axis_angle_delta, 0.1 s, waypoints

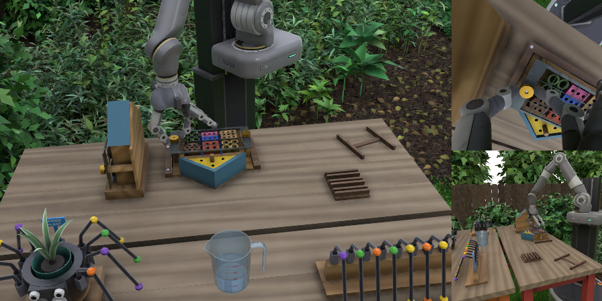R 174 -438 106, 1 0 -100, 17 99 0, 30, tips 0 -28 176, 30 124 157, 0 25 178, -30 125 157. Base. Camera 1219 -1091 863, -64 53 -56, 65 76 -4

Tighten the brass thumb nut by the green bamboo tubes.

position: 0.0 0.1 0.1; rotation: 0.00 -0.04 -1.00 0.6; gripper: 2.2; thumb: 0.0 0.4 0.0; index: 0.0 0.0 0.1; middle: 0.0 -0.4 0.0; ring: 0.0 -0.1 0.0
base: 0.0 0.0 -0.1
